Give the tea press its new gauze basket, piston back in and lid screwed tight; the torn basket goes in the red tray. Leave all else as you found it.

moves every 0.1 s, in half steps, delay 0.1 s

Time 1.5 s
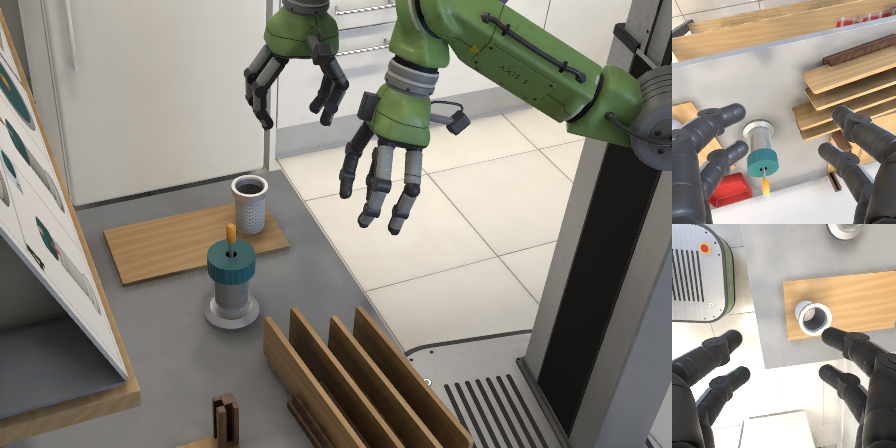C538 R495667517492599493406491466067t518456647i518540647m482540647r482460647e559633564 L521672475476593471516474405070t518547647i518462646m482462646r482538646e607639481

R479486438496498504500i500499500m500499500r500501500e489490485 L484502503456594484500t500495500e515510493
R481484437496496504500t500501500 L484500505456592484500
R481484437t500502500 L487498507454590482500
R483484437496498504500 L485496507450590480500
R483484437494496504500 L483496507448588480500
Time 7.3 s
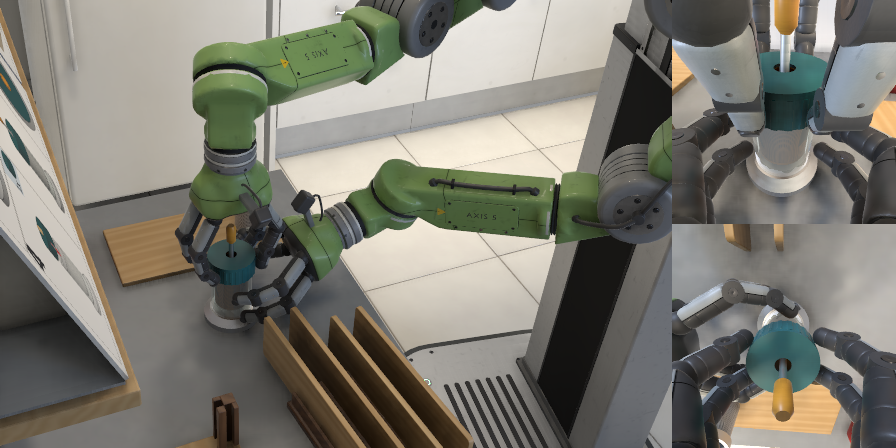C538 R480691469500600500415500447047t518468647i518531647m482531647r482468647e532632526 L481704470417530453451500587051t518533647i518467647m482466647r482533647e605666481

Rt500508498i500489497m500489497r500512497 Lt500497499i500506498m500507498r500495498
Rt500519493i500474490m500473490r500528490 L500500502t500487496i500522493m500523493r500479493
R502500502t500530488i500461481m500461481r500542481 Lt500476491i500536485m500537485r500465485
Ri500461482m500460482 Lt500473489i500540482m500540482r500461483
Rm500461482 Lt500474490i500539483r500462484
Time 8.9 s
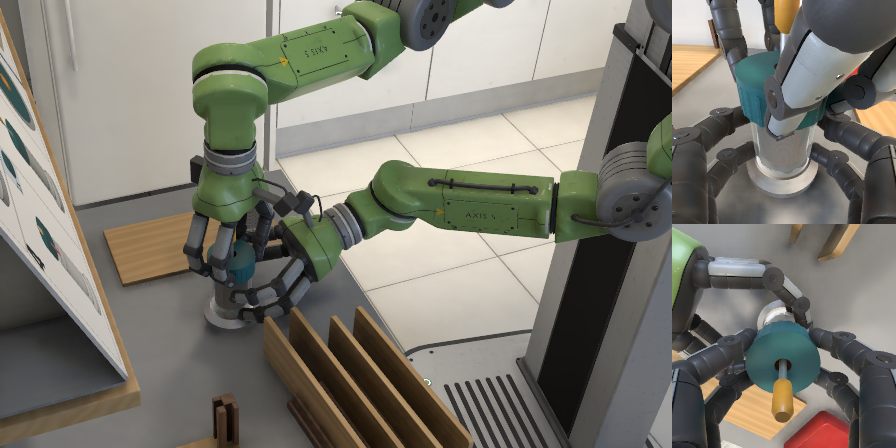C538 R480691469499600500460500408041t520471646i518528646m482528646r482470646e532629526 L480704470417529453451500587043t519529646i518470646m482469646r482529646e605666481

R502496502500384500500
R502496502500384500500e498500498
R502496502500382500500
R502496502500382500500e498502498
R502496502500384502500
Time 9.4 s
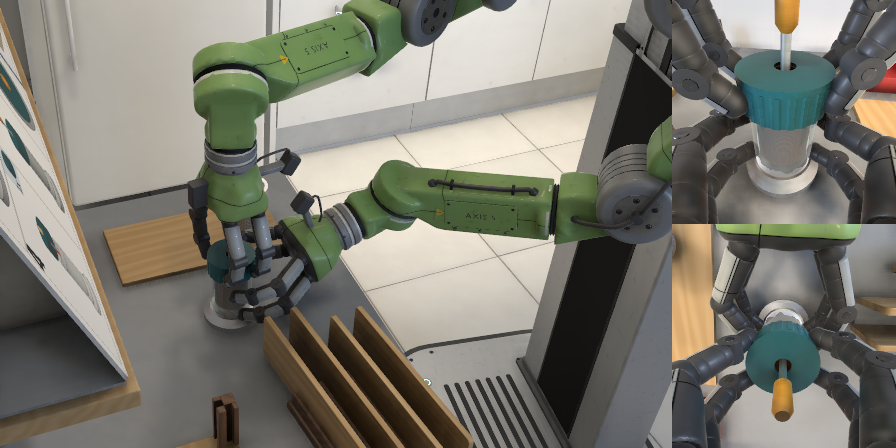C538 R480691469500600500564500424041t520471646i518528646m482528646r482471646e532628527 L480704470417529453451500587043t519529646i518470646m482470646r482529646e605666481

R502496502500384502500
R502496502502382500500
R500496502502382500500i501462483m501462483r501540482
R500496502500384500500i501462483m501462483r501540482
R500496504500384500500t498527489i501462483m501462483r501539483
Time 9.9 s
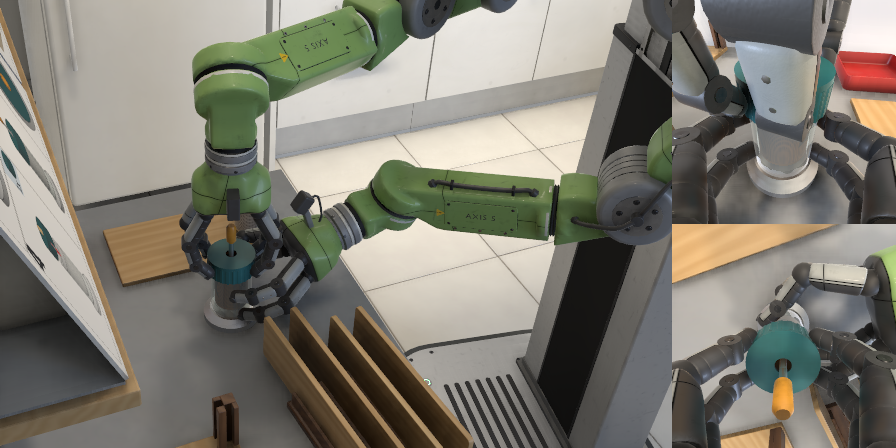C538 R480691469500600500597500524041t520471646i518528646m482528646r482471646e532625526 L480704470417529453451500587043t519529646i518470646m482470646r482529646e605667481

R500496504500384500500i501462483m501462483r501539483
R500496502500382502500i501462483m501462483r501539483
R500496502500382502500i501462483m501462483r501539483
R500496502500384500500i501462483m501461483r501539483e498488498 Le504516500
R500496502500384500500i502462483m502462483r502539483
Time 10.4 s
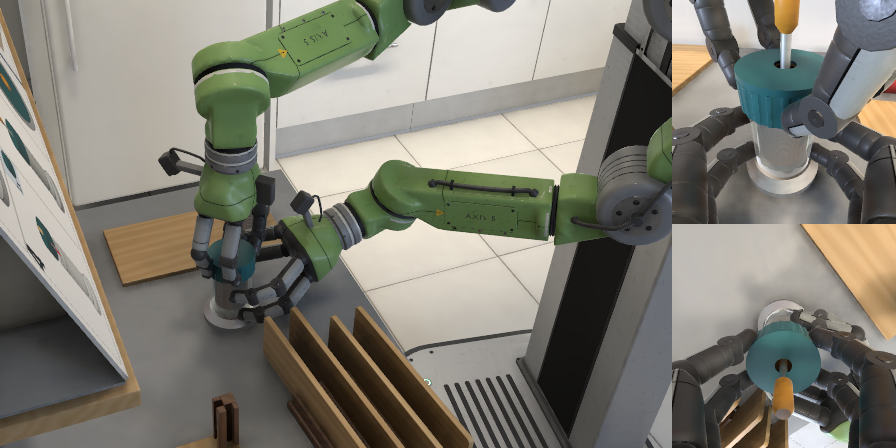C538 R480691469499600500520500598041t519471646i518528646m482528646r482471646e532620526 L480704470417529453451500587043t519529646i518470646m482470646r482529646e605667481

R500496502500384500500i502462483m502461483r502539483
R500496502500384500500i502462483m502462483r502539483
R500496502500382500500i502462483m502462483r502540483
R502496502500390500500t499521493i501470489m501470489r501531489
R502496502500434500500t500507499i500489498m500489498r500511498
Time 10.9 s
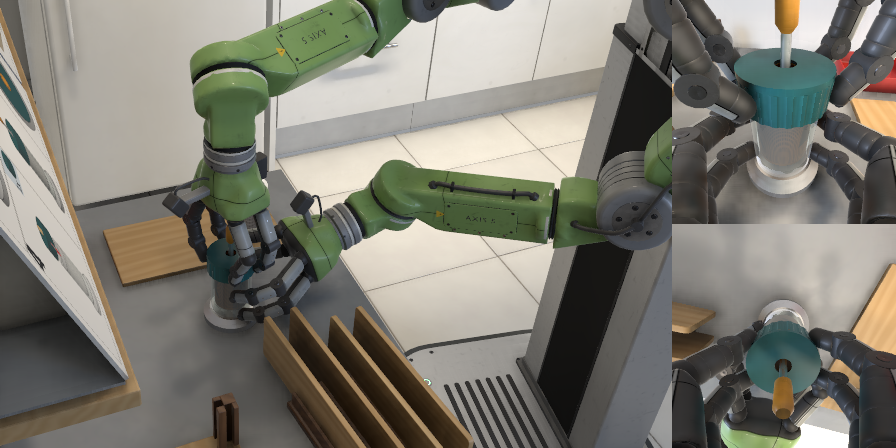C538 R479691469500600500421500561041t519471646i518528646m482528646r482471646e532619526 L480704470417529453451500587043t519529646i518470646m482470646r482529646e606669481

R502498502500478500500t500499500i500501500m500501500r500499500
Rt500499500i500501500m500501500r500499500
R502498502t500499500i500501500m500501500r500499500
Rt500498500i500501500m500501500r500499500
Rt500495500i500506500m500506500r500495500
Rt499493500i500508500m500508500r500494500
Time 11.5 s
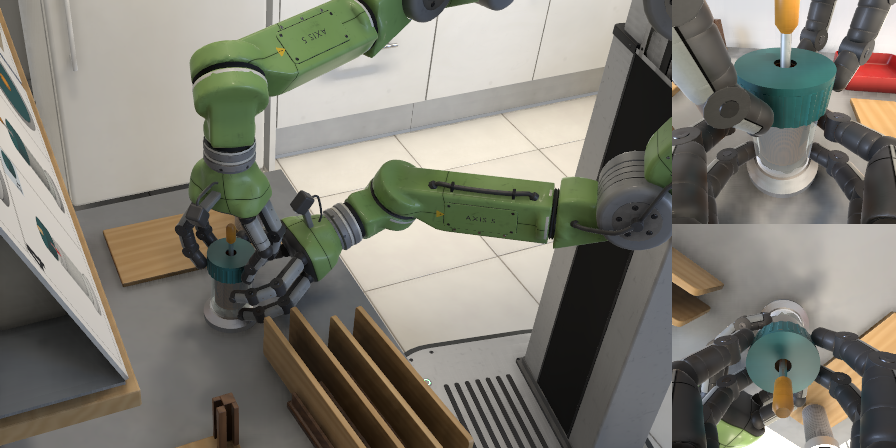C538 R479691469500600500406499535048t519468647i518531647m482532647r482467647e531619526 L480704470417529453451500587043t519529646i518470646m482470646r482529646e606669481

Rt499495500m500506500r500494500
Rt499498500i500503500r500498500
R502500502500508500500m500500499
R502500502498550500500m500499500
R502498502498594500500
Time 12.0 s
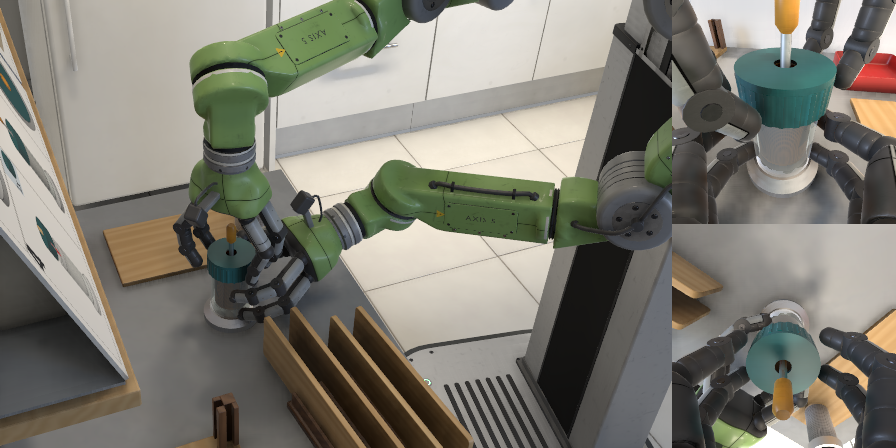C538 R479691469500600500409500542060t518462647i518538647m482538646r482462647e531619526 L480704470417529453451500587043t519529646i518470646m482470646r482529646e606669481

R502498504500612500500
R502498504500616500500
R502498502500618500500
R502498502500618500500
R502498502500616500500
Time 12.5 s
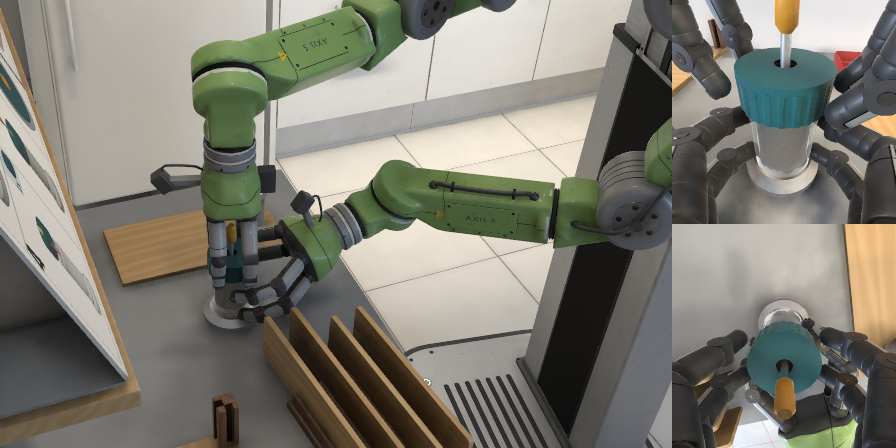C538 R480691469500600500494500600060t518462647i518538647m482537647r482462647e532626526 L480704470417529453451500587043t519529646i518470646m482470646r482529646e606669481

R502500504500616500500
R500498502500616500500
R502498502500616500500
R502496502500618500500
R502498502500616500500
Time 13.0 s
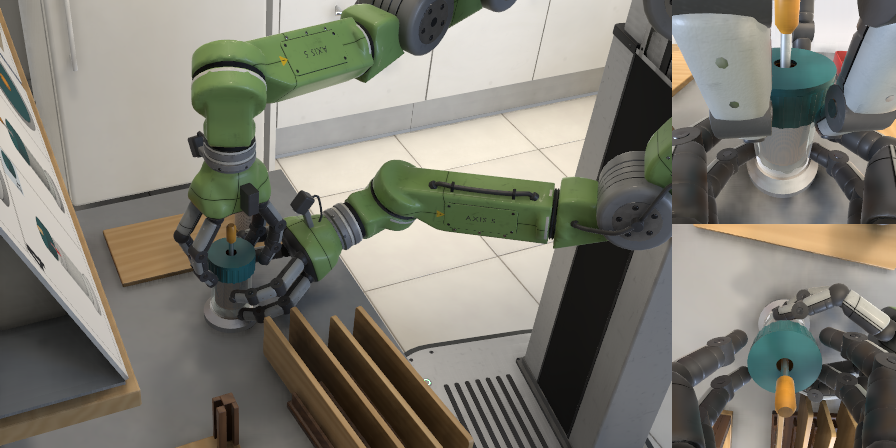C538 R480691469500600500587500549060t518462647i518538647m482537647r482462647e532631526 L480704470417529453451500587043t519529646i518470646m482470646r482529646e606669481

R500498502500616500500
R500500502500616500500
R502498502500616500500
R502498502500618500500t500503500i500497500m500498500r500503500
R502498502500618500500t500506499i500491499m500491499r500509499
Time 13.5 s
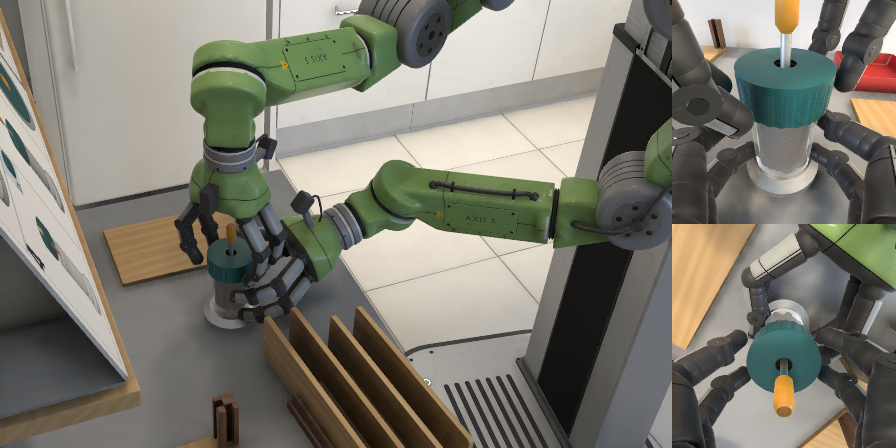C538 R480691469500600500582500443060t518462647i518538647m482537647r482462647e532636526 L480704470417529453451500587043t519529646i518470646m482470646r482529646e606669481

R502498504500608500500t500502500i500498500m500498500r500502500
R500498502500566500500t500505500i500495500m500494500r500505500
R500498502500524500500t500509500i500492500m500491500r500508500
Rt500512500i500488500m500488500r500512500 Lr501463486
Rt500501500i500497500m500498500r500502500e500518500
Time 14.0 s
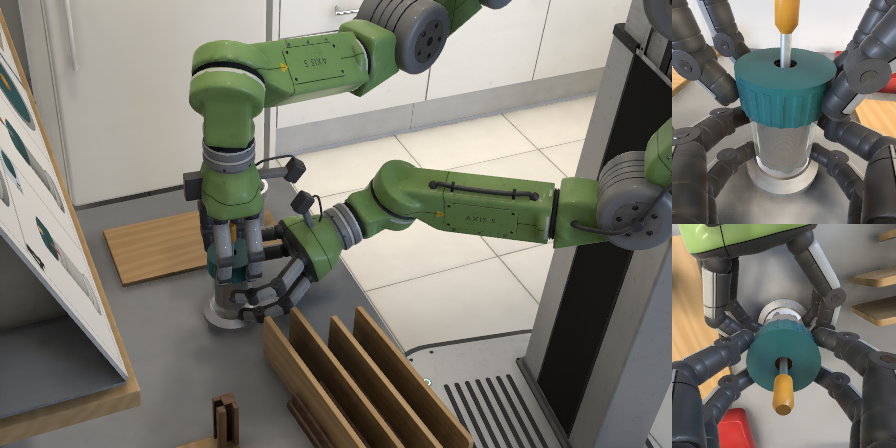C538 R479691469500600500532500405046t518469647i518531647m482530647r482470647e531638526 L480704470417529453451500587043t519529646i518470646m482470646r482529646e606669481

Rt500512496i500482494m500482494r500516495
Rt500522492i500467487m500467487r500531488
Rt500529488i500459481m500460481r500540482
R502498502498492500500i500460482
R502498502498450500500r500538483
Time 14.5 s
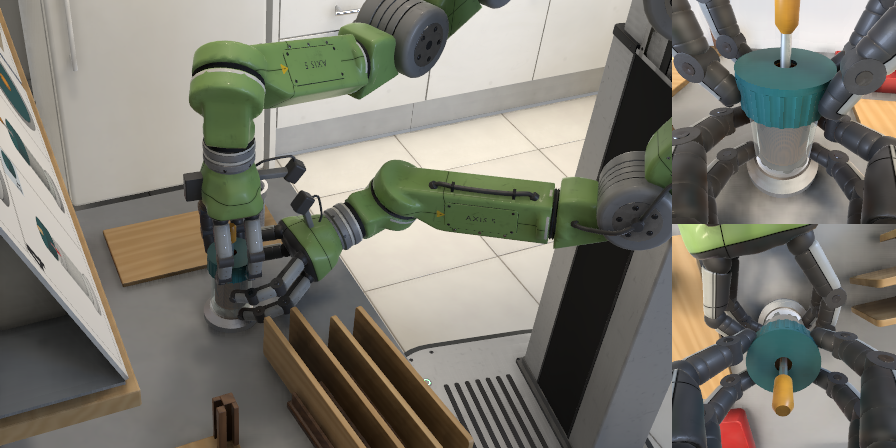C538 R479691469500600500533500406043t519471646i518529646m482528646r482472646e531639526 L481704470417529453451500587043t519529646i518470646m482470646r482529646e606669481

R502496502500406500500t499527490
R502496502500386500500
R502496502500382500500
R502496504500382500500e500496502
R502496504500384500500
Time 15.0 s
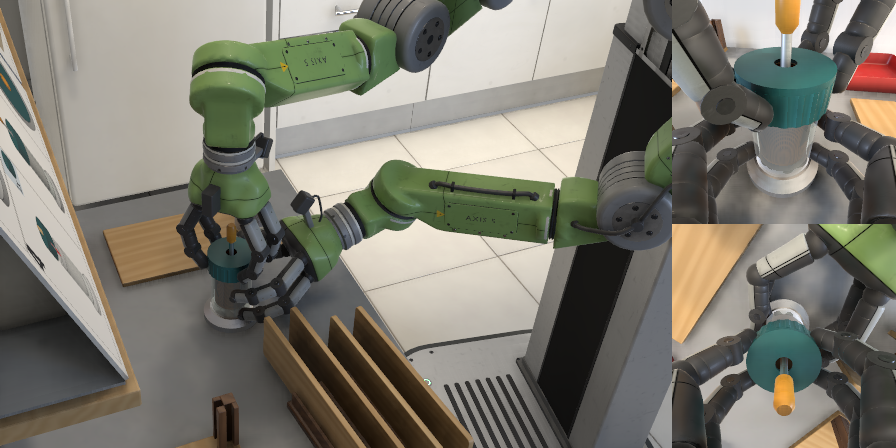C538 R480691469500600500598500480042t519471646i518529646m482528646r482472646e531637526 L481704470417529453451500587043t519529646i518470646m482470646r482529646e606669481

R500496504500384500500
R500496502498384500500
R500496504498382500500
R500496504500382502500
R500496502500384502500
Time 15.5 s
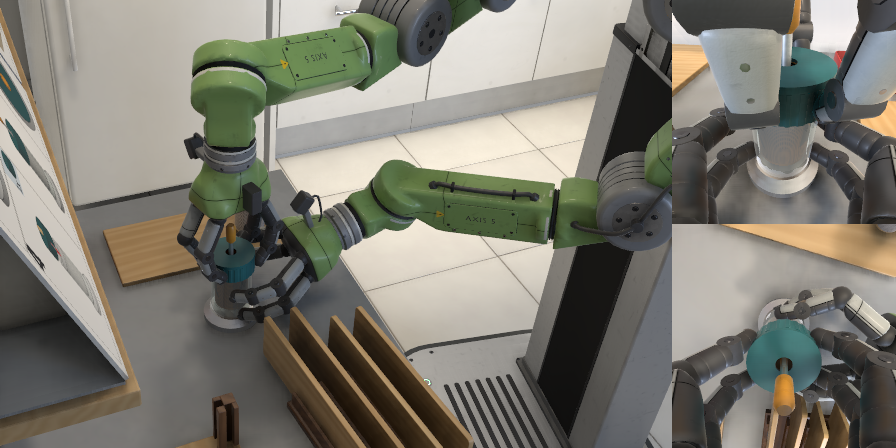C538 R480691469500600500569500572042t519471646i518529646m482528646r482472646e532635526 L480704470417529453451500587043t519529646i518470646m482470646r482529646e606669481

R500496502500384500500
R498496502500382500500 L502498504
R498496502500382500500
R500496502498384500500
R500496502498384500500
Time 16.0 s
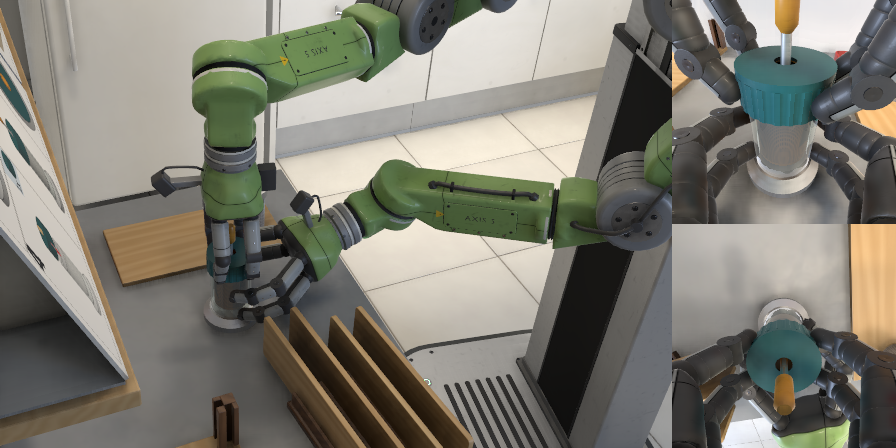C538 R480691469500600500465500594042t519471646i518529646m482528646r482472646e532631526 L480704470417530453451500587043t519529646i518470646m482470646r482529646e606669481

R500496500500384500500
R500496500500392500500
R500496500498432500500
R500496500498476500500
R502496500500496500500
